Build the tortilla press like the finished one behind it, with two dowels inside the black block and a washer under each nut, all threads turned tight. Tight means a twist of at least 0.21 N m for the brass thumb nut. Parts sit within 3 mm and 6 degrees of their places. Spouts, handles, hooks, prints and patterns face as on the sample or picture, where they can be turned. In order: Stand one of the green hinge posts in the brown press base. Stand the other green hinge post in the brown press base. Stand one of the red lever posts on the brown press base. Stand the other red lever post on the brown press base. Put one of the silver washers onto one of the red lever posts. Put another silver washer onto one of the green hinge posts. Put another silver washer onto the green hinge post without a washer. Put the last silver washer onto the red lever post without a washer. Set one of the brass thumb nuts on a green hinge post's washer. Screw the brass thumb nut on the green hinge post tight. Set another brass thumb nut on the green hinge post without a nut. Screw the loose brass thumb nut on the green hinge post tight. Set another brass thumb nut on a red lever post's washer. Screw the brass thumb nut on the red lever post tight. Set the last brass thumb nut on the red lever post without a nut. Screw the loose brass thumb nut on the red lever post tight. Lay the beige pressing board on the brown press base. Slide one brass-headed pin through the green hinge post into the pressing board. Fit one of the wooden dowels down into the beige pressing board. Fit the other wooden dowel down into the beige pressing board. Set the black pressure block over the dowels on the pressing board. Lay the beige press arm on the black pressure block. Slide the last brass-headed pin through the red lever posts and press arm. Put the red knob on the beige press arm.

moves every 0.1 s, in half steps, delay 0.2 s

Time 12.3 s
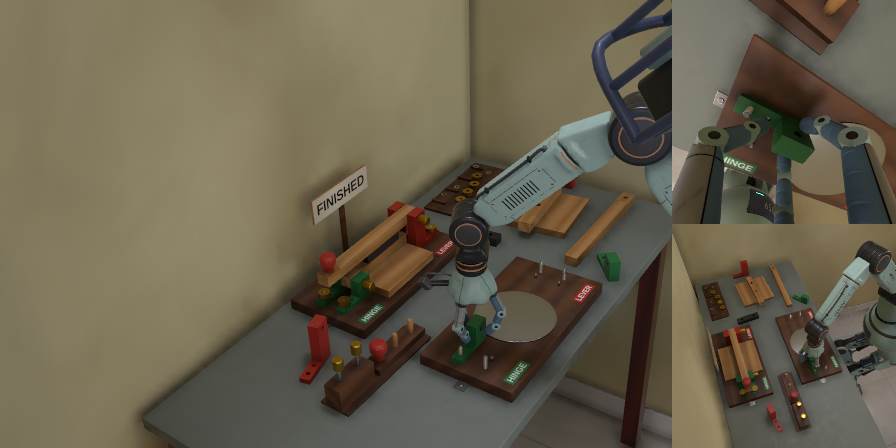C531 R544767579501600502561498579042t500472646i525515646m474515646e611654559

R512446508
R530436519500496500500
R555448537500492500500
R582476554500488500500
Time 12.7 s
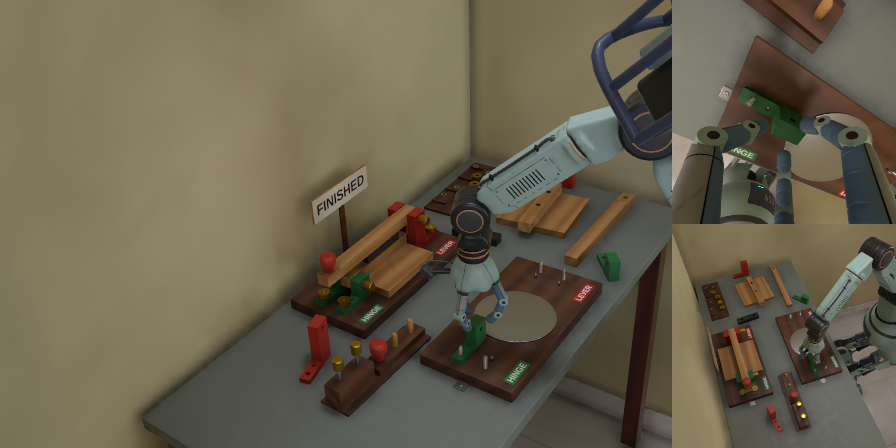C531 R547757581501600502560498580042t500471646i525515646m474515646e618649558

R596500561500484500500
R601508564500478500500
R601510564498476499500
R601510564498474499500
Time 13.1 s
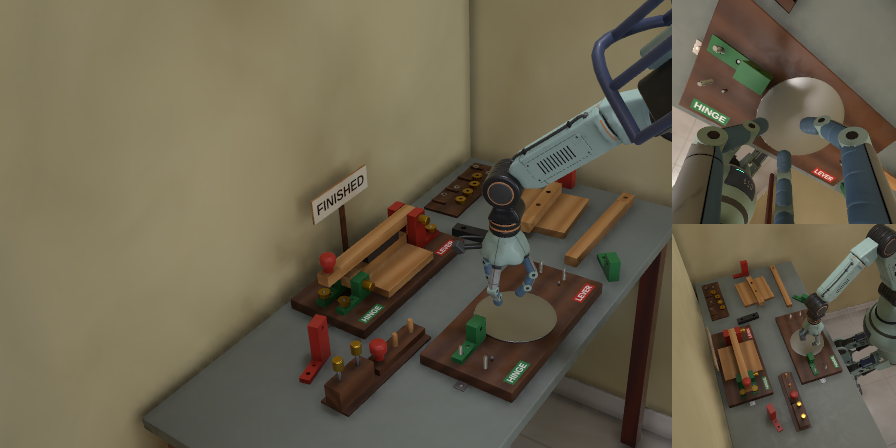C531 R567754594499600502550498587042t500471646i525515646m474515646e630644559

R601510564501472498500
R601510564501472498500
R600510563501472498500
R598510565501472498500
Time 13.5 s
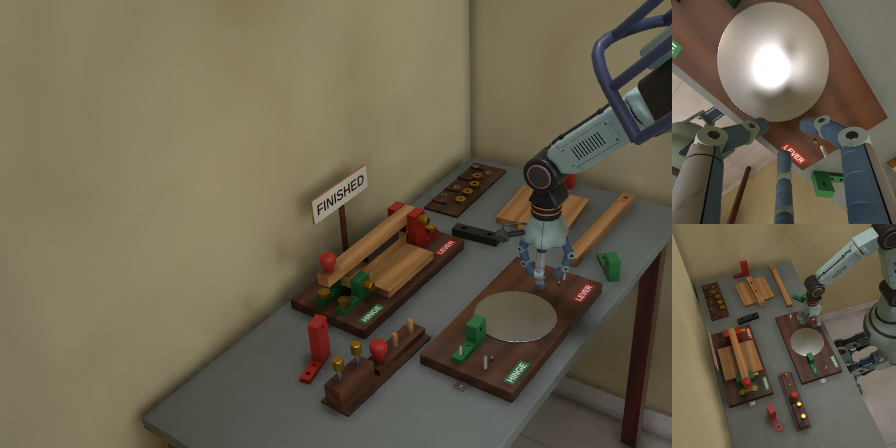C531 R589757608499600501531499595042t500471646i525515646m474515646e639642559

R598510562498474499500
R596512561498476499500
R588510559501480498500
R580508553501484498500
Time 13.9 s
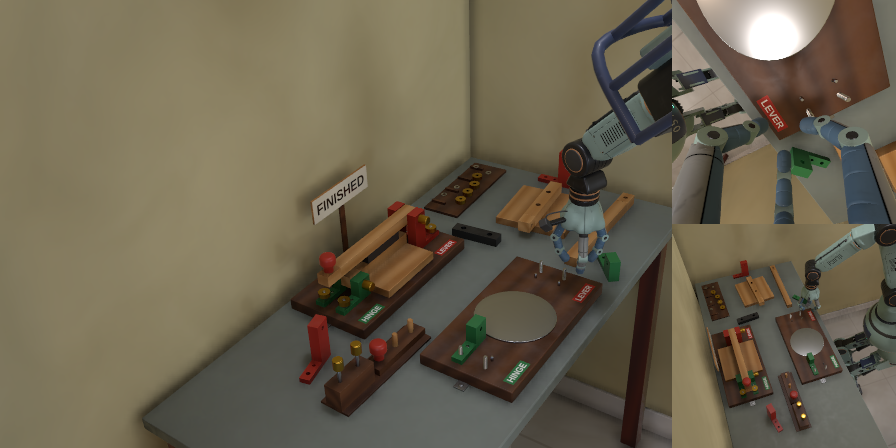C531 R611759622499600500512500599042t500471646i525515646m474515646e643642563

R566510545501488498500
R558512539501490498500
R544518528501494498500
R524526515501498498500
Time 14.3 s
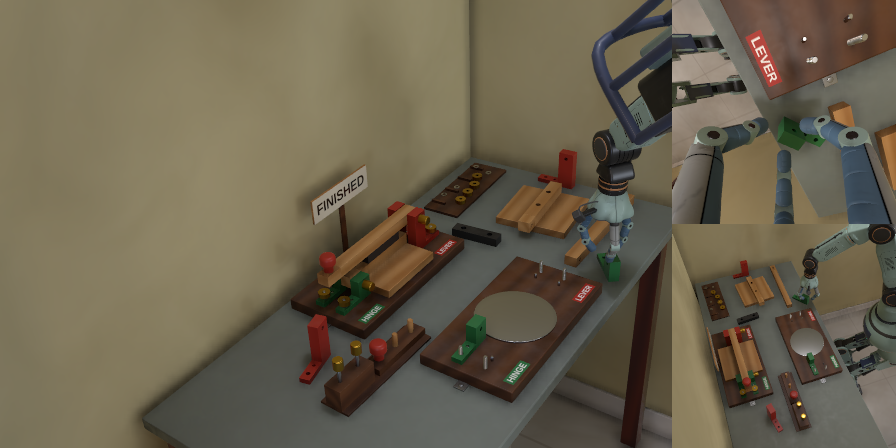C531 R626761633499600501502499600042t500471646i525515646m474515646e645643568

R512526508
R503516502
hold
hold
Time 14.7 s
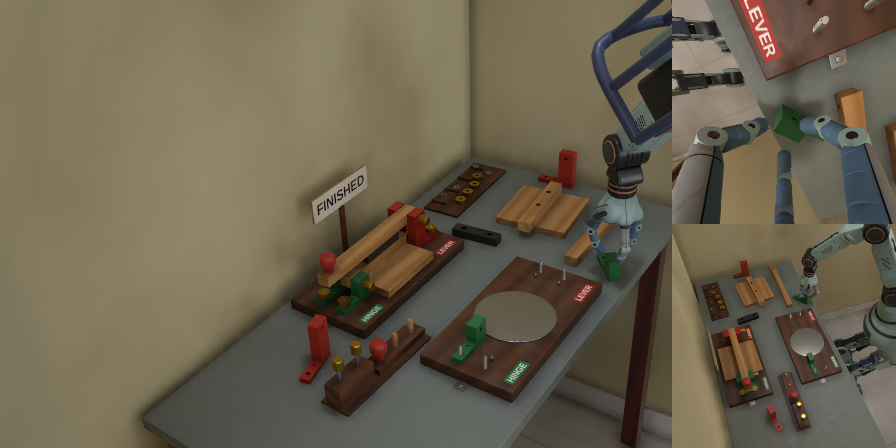C531 R630766635499600501501499600042t500471646i525515646m474515646e644645572

R500500500
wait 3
R499512502
R499522502500498500500
R499526502
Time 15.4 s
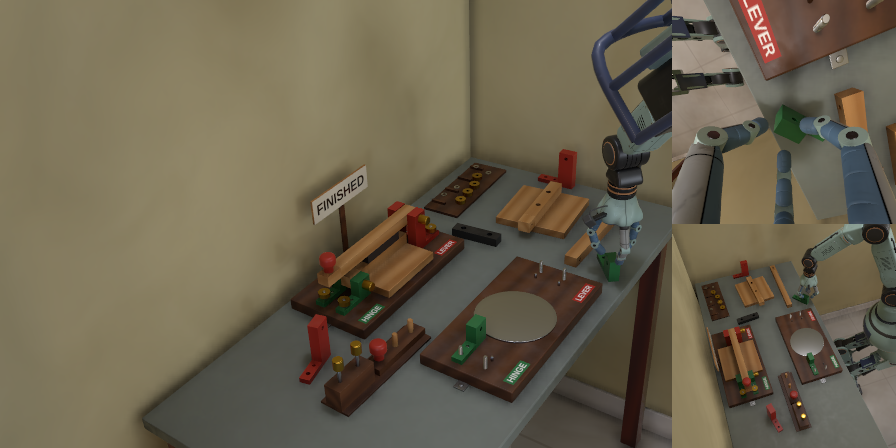C531 R630766635500600501501499600042t500471646i525515646m474515646e644646573

R499526502
R500522500
R500518500
hold
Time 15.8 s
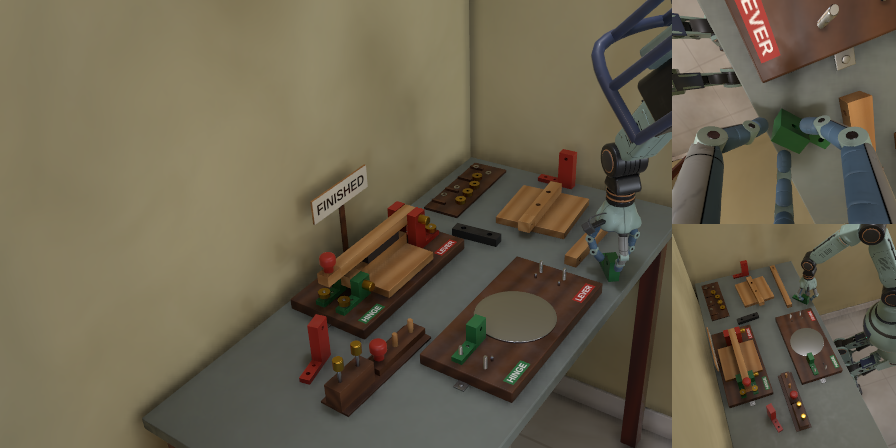C531 R629772635500600501500499600042t500471646i525515646m474515646e643648576

hold
hold
Rt500505500i496498500m504498500
hold
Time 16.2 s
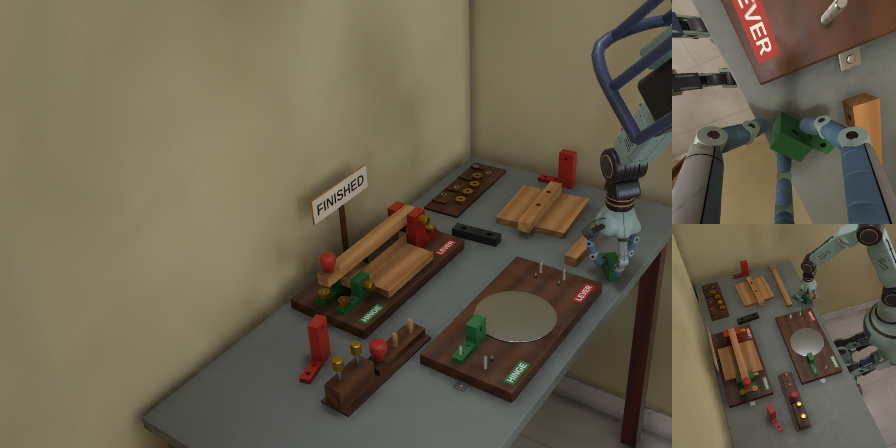C531 R629774635500600501500499600042t500471646i525515646m474515646e643648577

Rt500505500i496498500m504498500
Rt500505500i496498500m504498500
Rt500505500i496498500m503498500
Rt500505500i496498500m503498500
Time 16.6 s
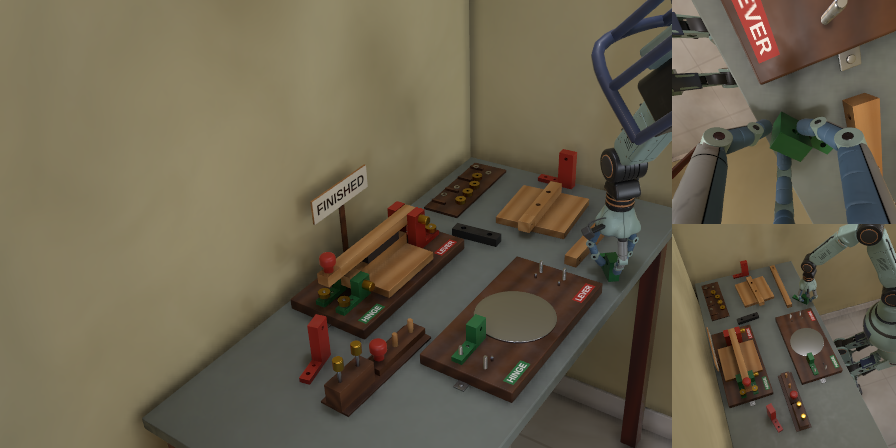C531 R629774635500600501500499600032t500477646i521512646m479513646e643648577

Rt500505500i496497500m504498500
Rt500505500i499499500m504498500
Rt500505500i501500500m499500500
Rt500502499i496498499m503498499
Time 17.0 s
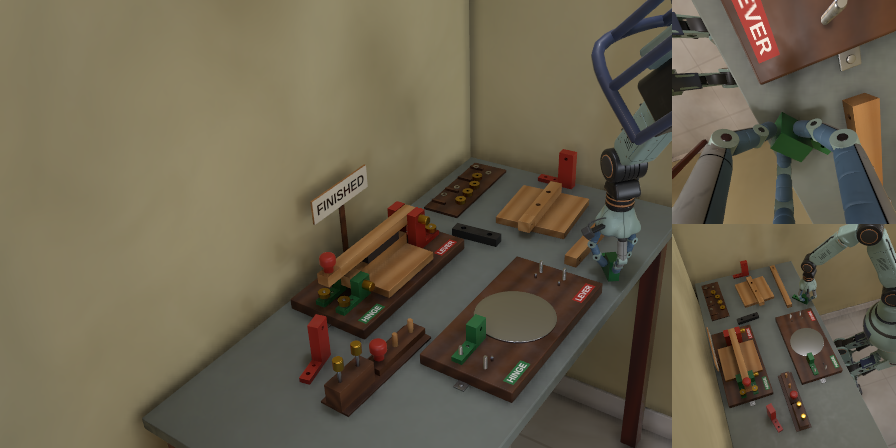C531 R629774635500600501500499600023t500483647i518510647m482511647e643648577

Rt500505497i489494495m509494496
Rt500509495i483490491m516491492
R500488500t500511494i483491490m517491491
R500464500i484492491m516492491
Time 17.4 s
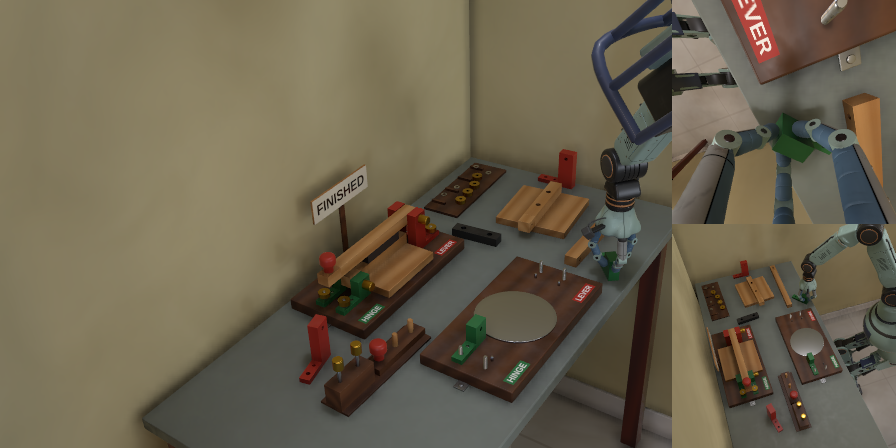C531 R629774635500600501500499600019t500485646i516509646m483509646e643648577

R493442493500498500500m516493492
R482428484500494500500
R461434468500480500500
R440454450498460499500
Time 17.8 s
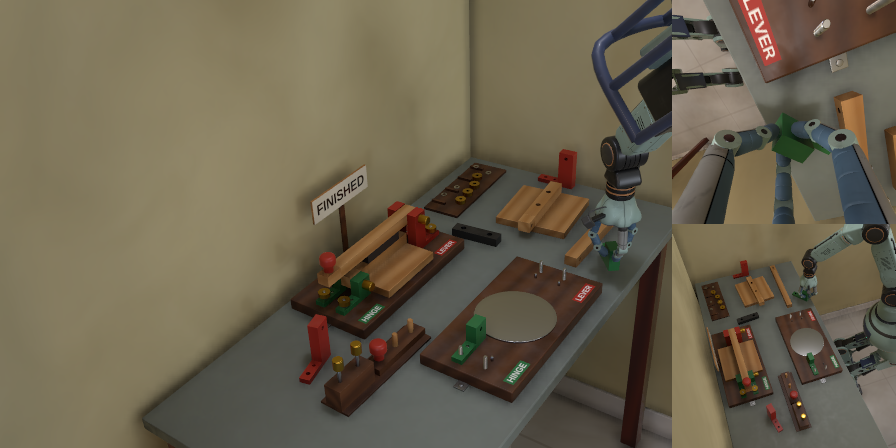C531 R628762634499600501498499600018t500486645i516509646m483509646e645644569

R424474437498440499500
R420488435499428502500
R425496436499422502500
R429498440500420500500
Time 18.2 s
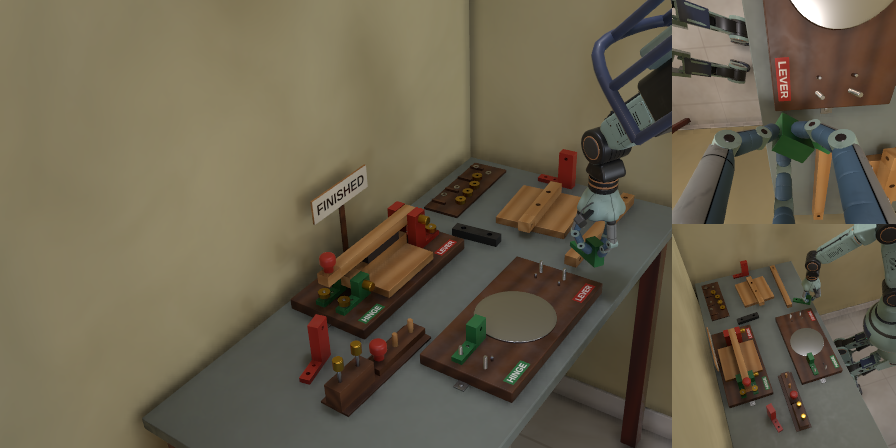C531 R612755621500600501457499590018t500486645i516509646m483509646e645640559

R431498444498420499500
R434496446497420501500
R436496448499418502500
R439498447499420502500m517493491
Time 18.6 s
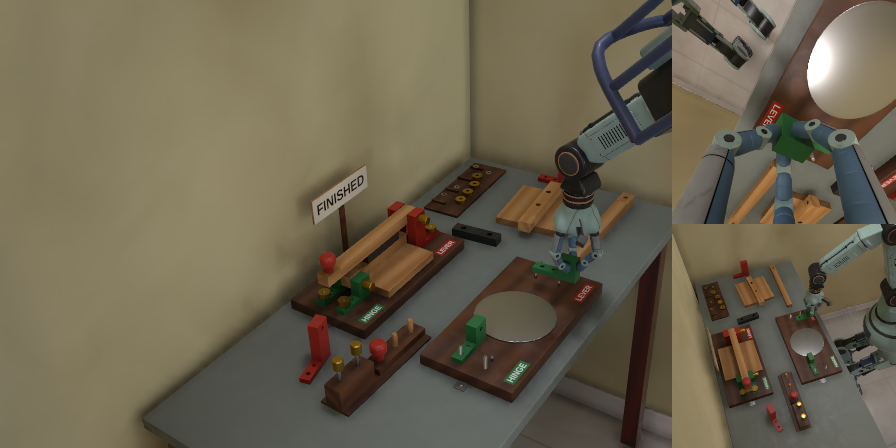C531 R597754608500600501413499548018t500486645i516509646m483509646e643640556

R437498446497422501500
R434496444497420501500
R431496444499420502500
R428498442499420502500
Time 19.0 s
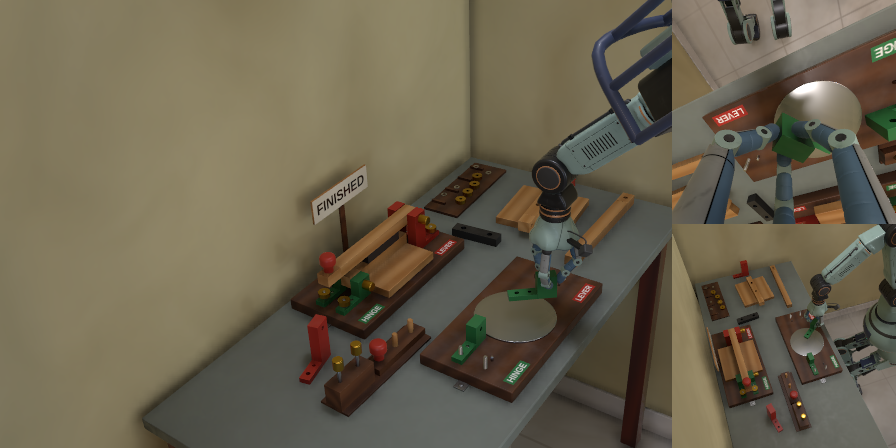C531 R583754595500600501401500489018t500486645i516509646m484510646e640640555

R429498440499428502500
R429496440500434500500
R436498445500446500500
R443502452499462502500
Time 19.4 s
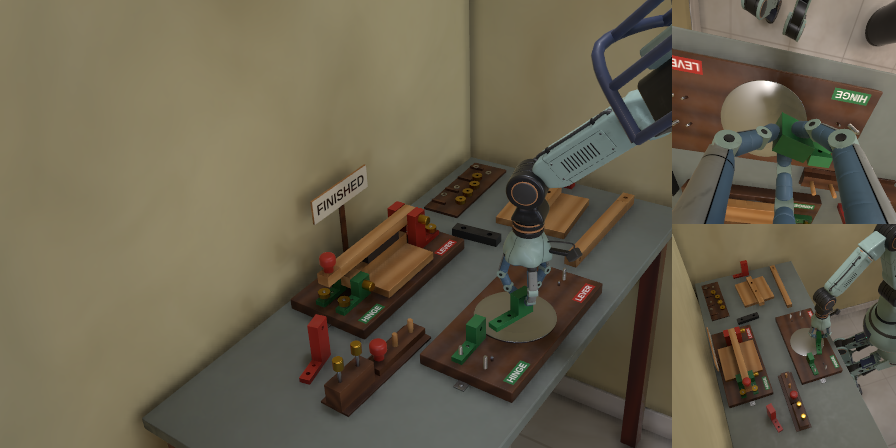C531 R568753582500600501422500437018t500486645i516509646m484510646e634642555

R460510465499476502500i483493491m517493491
R477522481497488501500
R488524490497496501500
R497514498
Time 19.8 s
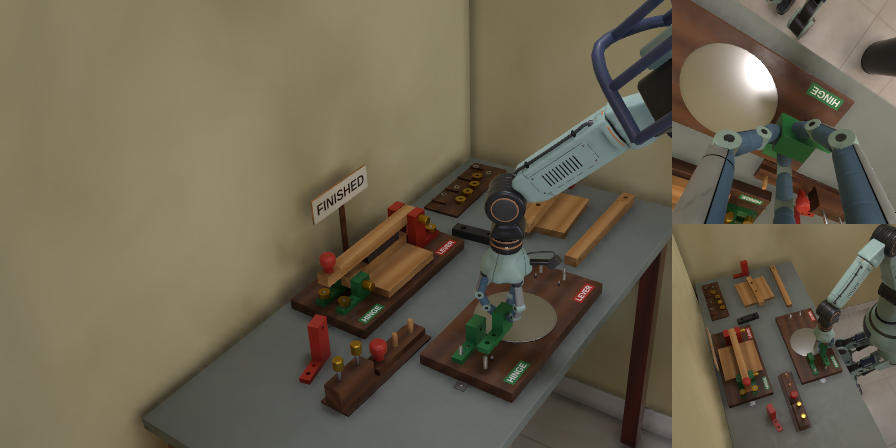C531 R558755574500600500437500422018t500486645i516509646m484510646e627644555

R500504500
hold
hold
hold
hold
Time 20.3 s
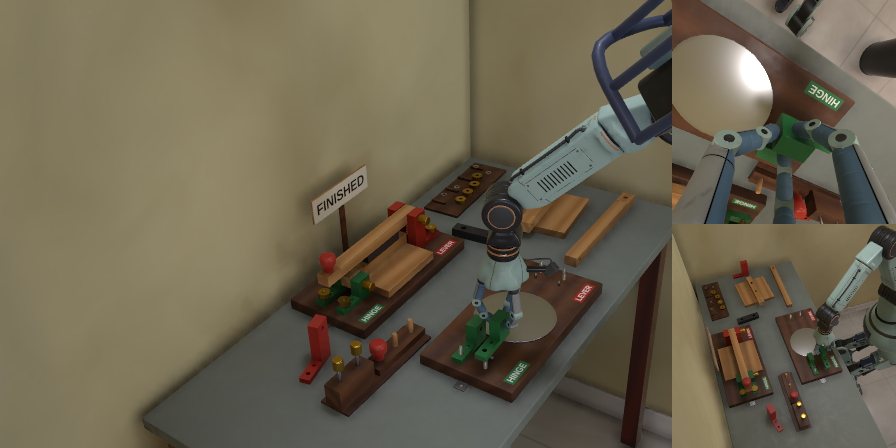C531 R558757574499600500437499422018t500486645i516509646m484510646e626645555

hold
R505502503498502503500
R507504507497502505500
R506506506
R502508501
R501512498t500509496i483493492m518494491
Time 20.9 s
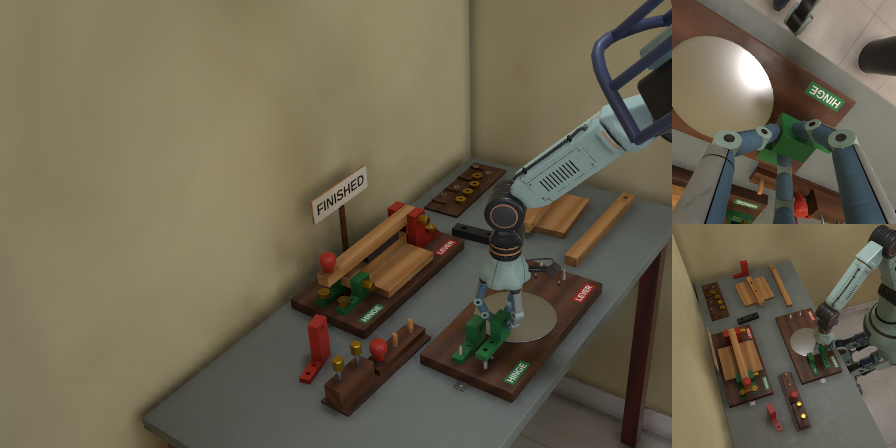C531 R558758575497600498436497423018t500486645i516509646m484510646e627644556

R500516500
R500520500
R500520500
R500518500
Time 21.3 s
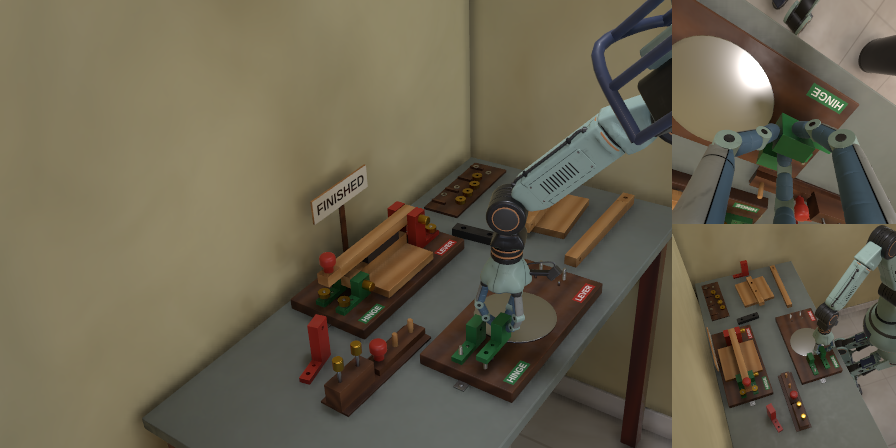C531 R559761575497600498437497423019t500486645i517510646m484510646e625645556

R500518500
R500520500
R500518500
R500512500i482493491
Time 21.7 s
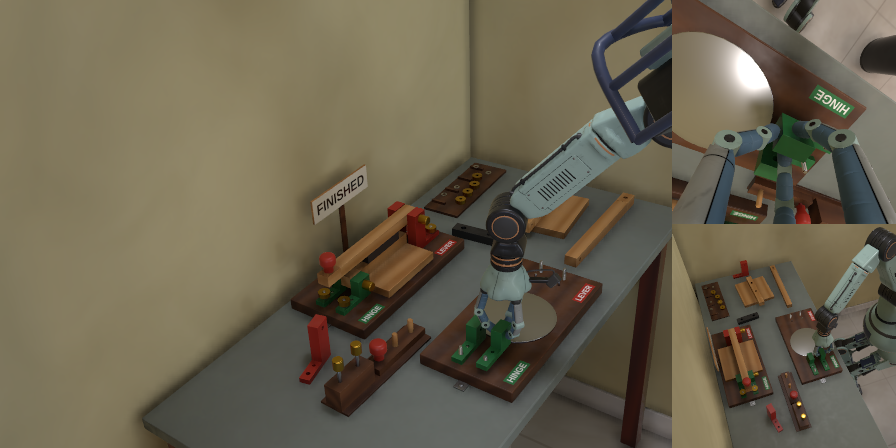C531 R559765575497600498437497423019t500486645i517510646m484510646e623646557

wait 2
Rt500504498i491496496m509496496
Rt500499500i500500501m501500500
Rt500498500i502501500m498501500
Rt500496500i503502500m497502500
Rt500492500i505503499m495503500
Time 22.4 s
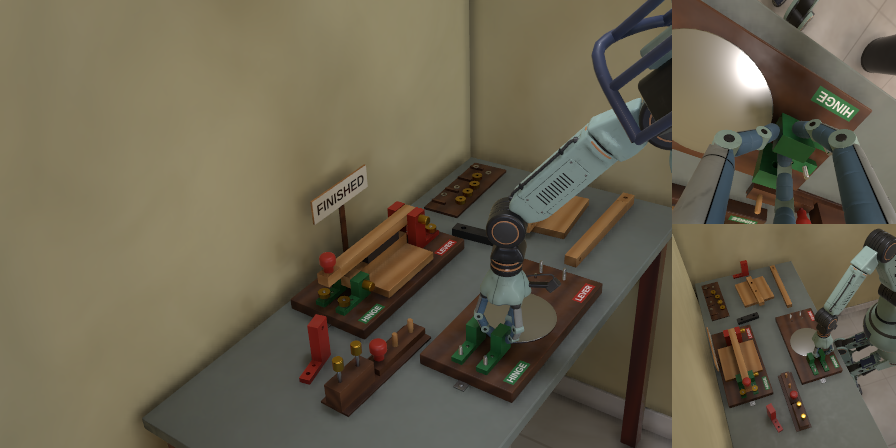C531 R558767575497600498437497423021t500485646i517510647m483511646e622647558

Rt500492501i505503500m494503500
Rt500494501i503502500m496501500
Ri500500501
R500492500
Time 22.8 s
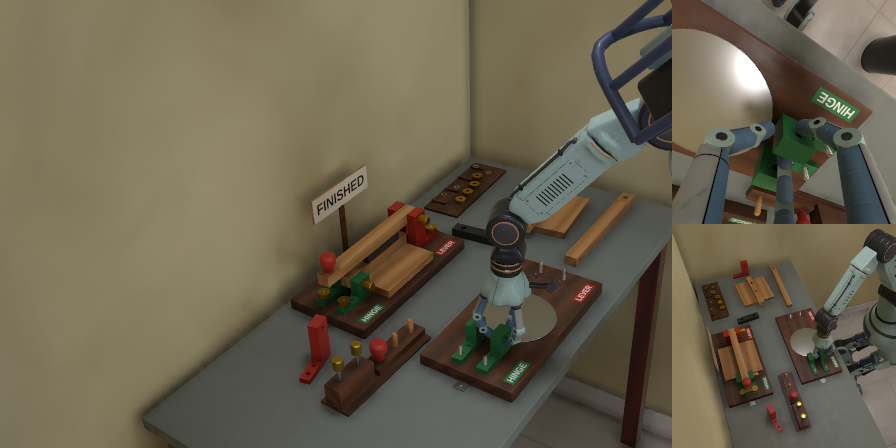C531 R559767575497600498437497423034t500477646i522513646m478514646e622647558

R500478500
R500462500
R500452500m501500500
R500448500m502499500
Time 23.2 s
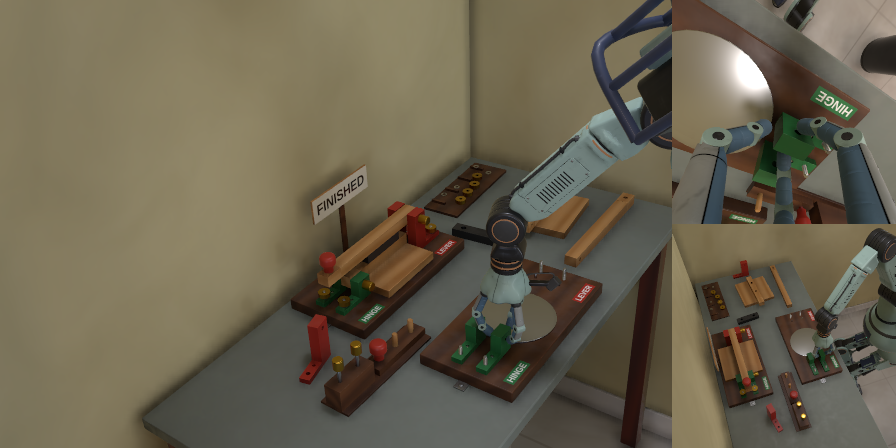C531 R559764575497600498437497423035t500476647i522513647m477513646e625646557

R500452500
R500464500
R500484500
hold
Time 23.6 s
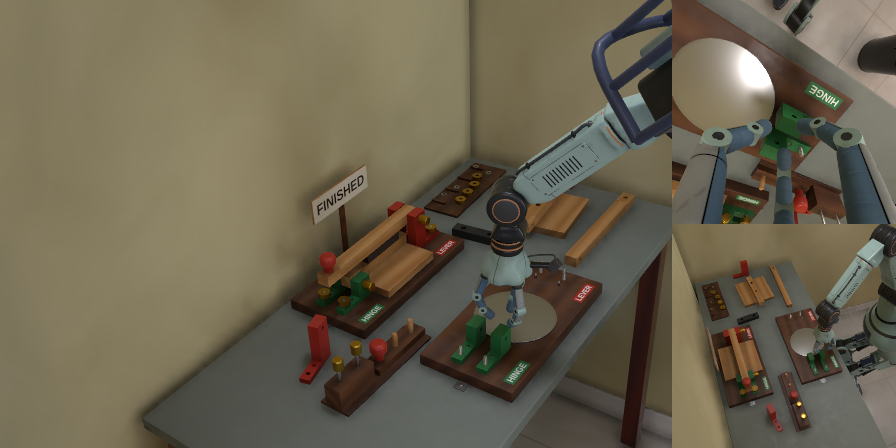C531 R559753575497600498437497423034t500476647i522513647m478513646e630643554

hold
B501500501
B507504508
B518512522
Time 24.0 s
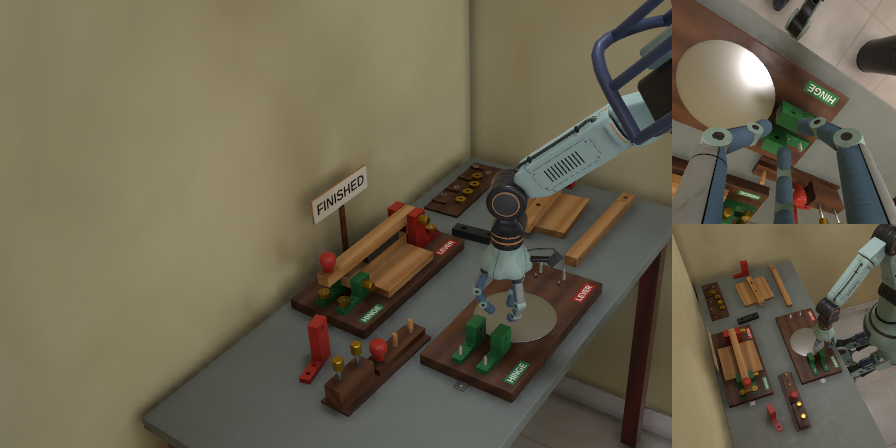C531 R559752575497600498437497423034t500476647i522513647m478512646e630643554

R494502501500502500500 B531521538
B540527549
B545531555
B547532557
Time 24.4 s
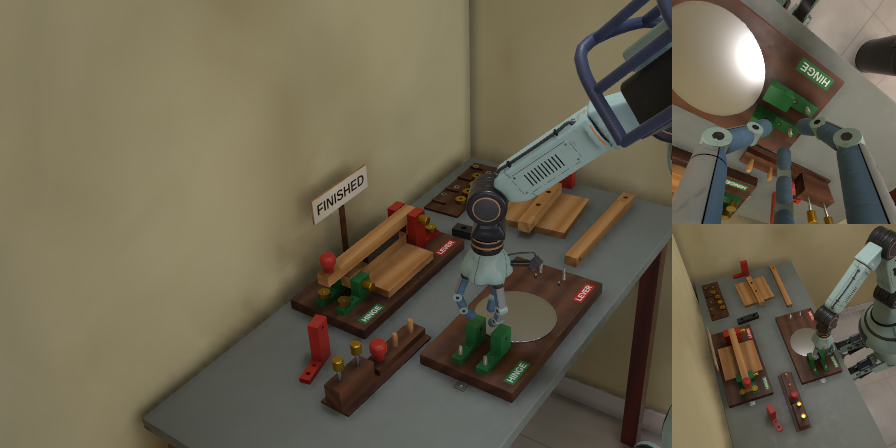C531 R542752569497600498444497417033t500476647i522513647m478512646e615643557

B543529552
B536524544
B526518532
B513509517
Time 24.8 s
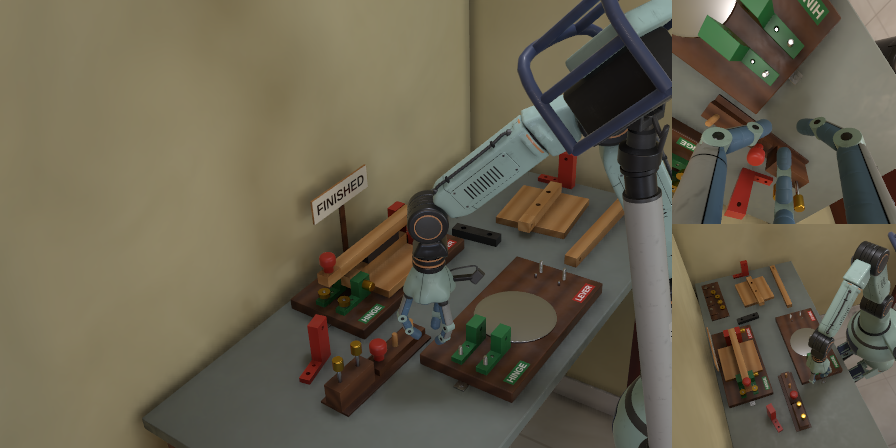C531 R517752559498600498458497409033t500476647i522513647m478512646e591643558

hold
R507498500
hold
hold
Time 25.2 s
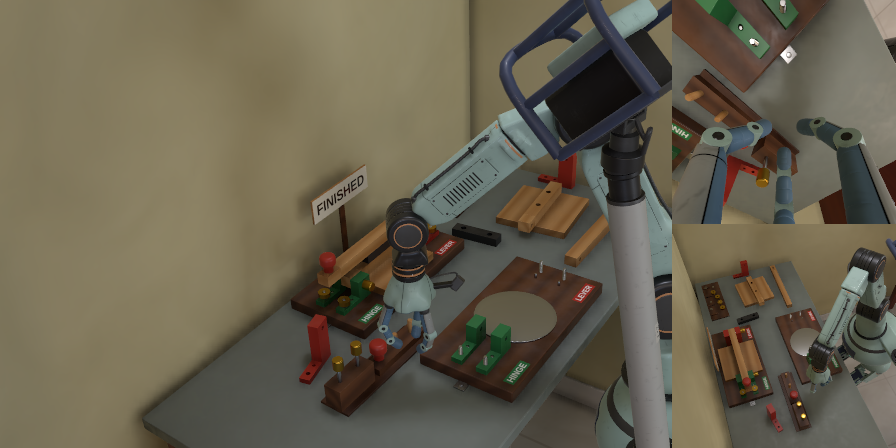C531 R513752556497600498461497408033t500476647i522513647m478512646e587643557

hold
hold
R499496502t500498500i501500499m499501500
R491482506t500495500i503502499m496502500
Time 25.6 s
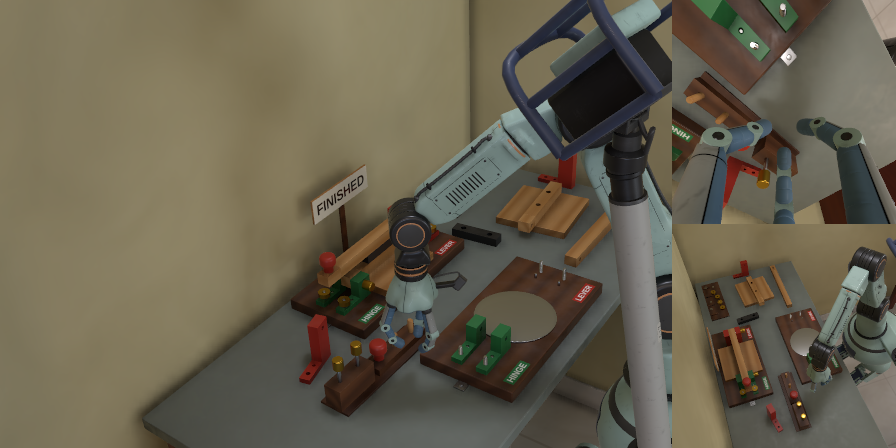C531 R513752556497600498461497408033t500476647i522513647m478512646e587643557

R480470513t500496500i503502500
R456478529
R430492543501502498500
R412502553501504498500
